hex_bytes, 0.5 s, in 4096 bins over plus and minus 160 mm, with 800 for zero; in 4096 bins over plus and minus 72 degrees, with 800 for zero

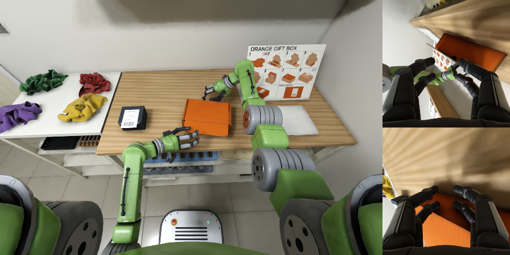R 96 623 614, -57 82 11, 80 58 -15, 27, tips 19 -22 147, 18 21 146, -18 21 147, -18 -21 147. L 4 571 349, 81 28 52, -58 53 62, 44, tips 19 30 147, 18 -30 146, -18 -30 147, -18 29 147. Base. Head 0 56. Camera 1564, 0 83 56, 100 0 0

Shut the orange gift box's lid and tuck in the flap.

8037FD805800800800C9B80080080080080080080080080080080080078D8F58E68077B1854A6A800800800800800800800800800800800800800800800800800
